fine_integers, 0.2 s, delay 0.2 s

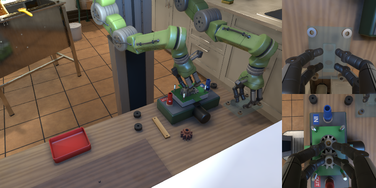R 488 -2 991, 0 36 -93, 100 0 0, 13, tips 18 -15 146, 18 14 146, -18 16 146, -18 -16 146. L 633 184 930, 0 -1 -100, -100 -1 0, 24, tips 18 20 146, 18 -20 146, -18 -20 146, -18 19 146. Base. Camera 1087 -517 1548, -71 34 -61, 45 89 -3
48770,-152,99084,-20202,-20224,-3806,1301,1826,-1475,14631,1842,1426,14628,-1842,1567,14620,-1842,-1576,14554,63329,18426,93046,22258,-22104,41,2353,1825,1968,14579,1842,-1984,14608,-1842,-1999,14645,-1842,1923,14588,0,0,0

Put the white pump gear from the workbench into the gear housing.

48591,-198,97075,-20180,-20130,-3697,1341,1827,-1493,14637,1842,1457,14639,-1842,-220,13968,-1842,221,14036,63448,18423,93093,22259,-22101,25,882,1825,1360,14379,1842,-864,14212,-1842,-792,14210,-1842,645,14108,0,-8,2
